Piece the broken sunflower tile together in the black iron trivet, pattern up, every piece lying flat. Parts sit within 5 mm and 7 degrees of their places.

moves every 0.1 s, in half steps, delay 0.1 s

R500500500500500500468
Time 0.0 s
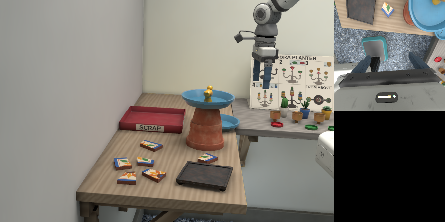C516 R587575608500600500493500600110e638462553

R491504498500496500500
R477512496500490500500
R457520495500482500500
R440528490500474500500
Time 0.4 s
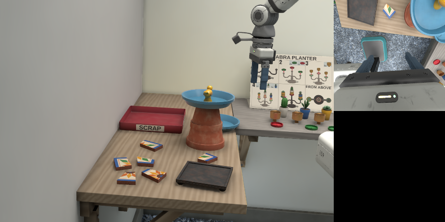C516 R584576608500600500488500599087e637463554

R424538487500466500500
R411546484500460500500
R404550483500456500500
R402550485499454502500
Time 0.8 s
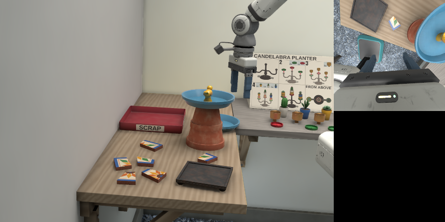C516 R569583606501600500467500594078e625466561

R404550483500456503500
R404552483500456503500
R404552483500456500500
R404554486500456500500
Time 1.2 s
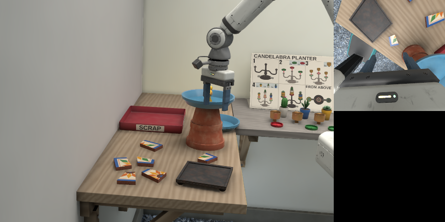C516 R546595602500600500435500576078e608474566

R405554484500456503500
R405556484500458503500
R405556484499458502500
R407558486500458500500
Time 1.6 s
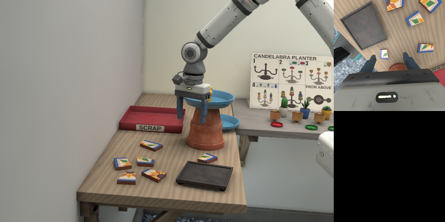C516 R529606599500600500417500555078e591486569

R410560486502458501500
R411564484500458503500
R414566487499462502500
R421566488499464502500
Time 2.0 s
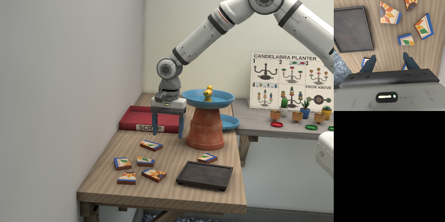C516 R507620596500600500403500523078e576501569

R433562489502470501500
R447556491502476501500
R463546494500484503500
R479538497499490502500
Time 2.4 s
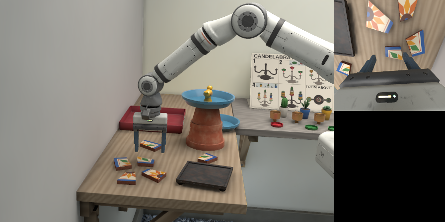C516 R493633594501600500400501503078e565518569

R490522499
R496510499500498500500
hold
hold
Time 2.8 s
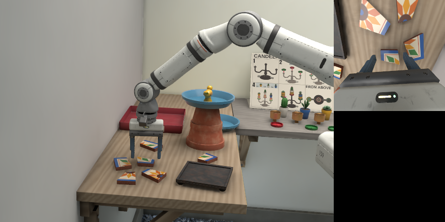C516 R491637593500600500400500500078e562524569

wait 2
R500508503
R500518506
R500524506
R500520503502500501489
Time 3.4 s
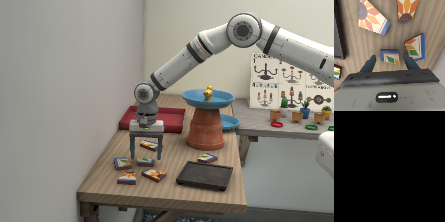C516 R491639594500600500400500500078e562525570

R500514500
hold
R500502500
R500500500500500500481
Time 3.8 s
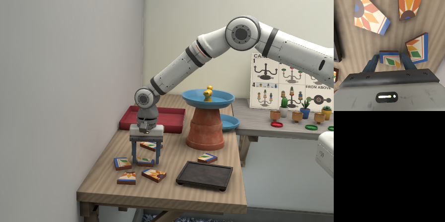C516 R491642594500600501400500500067e561527570

hold
hold
hold
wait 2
R500482500
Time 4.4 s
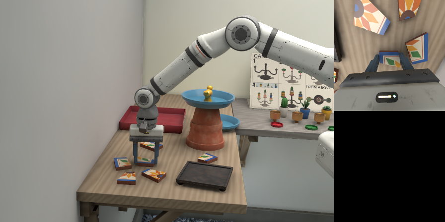C516 R491643594500600501400500500057e561527570

R501464498500502500500
R507448498500514500500
R515444497500532500500
R524452497500552500500
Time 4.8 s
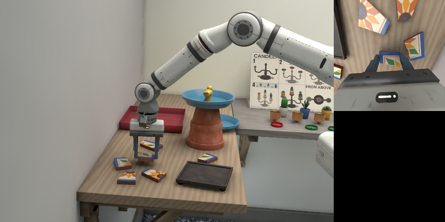C516 R492636594500600501400500504057e563523569

R531468495500566500500
R532482493500572500500
R532490493498574499500
R534494495498574499500
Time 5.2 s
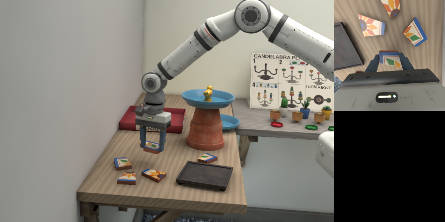C516 R496629593499600501408499540057e567514568

R532496496500574500500
R534498495500574500500
R534498495500574500500
R534500495500574500500
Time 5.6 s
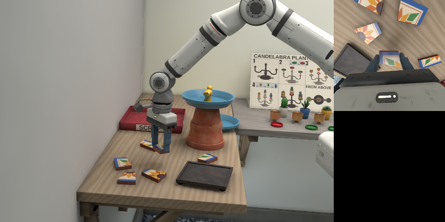C516 R504628591500600501448499585057e570508568

R532500493500574500500
R533500492498574499500
R534498495500574500500
R534498495500574500500
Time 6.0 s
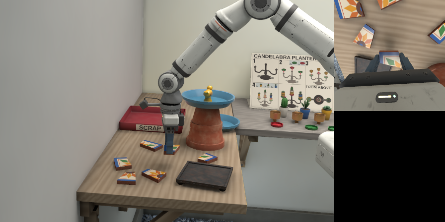C516 R511628590500600500499500600057e573504568

R534500495500574500500
R532500493498576499500
R532498493500576500500
R533498492500574500500
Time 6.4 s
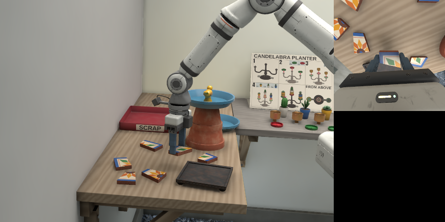C516 R518628589500600500552500586057e576500567

R535500493500574500500
R534502495498574499500
R534502495498574499500
R531504495500572500500
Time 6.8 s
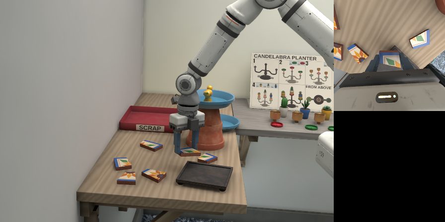C516 R525629587501600500589500547057e578497567

R529508494500566500500
R525512495500558500500
R521514497500548500500
R515516497500534500500
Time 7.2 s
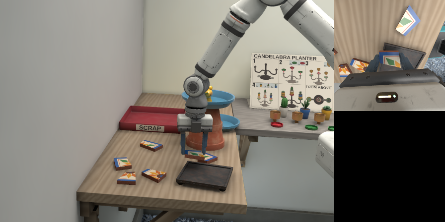C516 R531630586500600499600500500057e580495567

R510520498500522500500
R506514500
hold
R500498500500500500500
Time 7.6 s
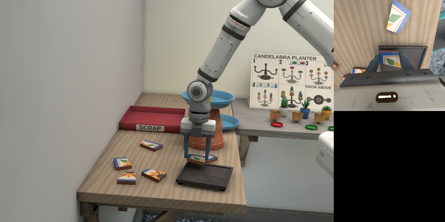C516 R534634586500600499598500482057e579496568

hold
hold
R500504500
R501508498
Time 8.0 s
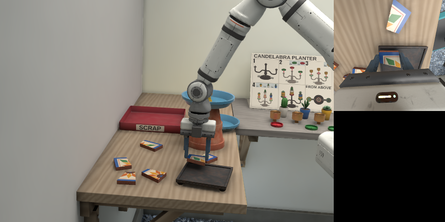C516 R534634586500600499598500482057e579496568

R501510498
R500508500
R500508500
R500508500
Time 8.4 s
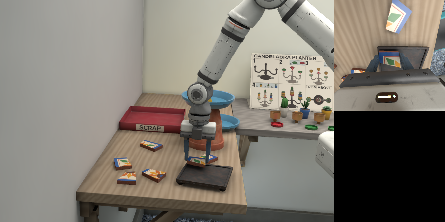C516 R534636586500600499598500482057e578498568

R500510500
R500510500
R502508501
R500508500
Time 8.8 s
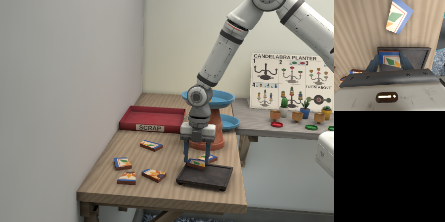C516 R534638586500600499598500482057e577499569

hold
R500502500
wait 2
R500502500500500500510
hold
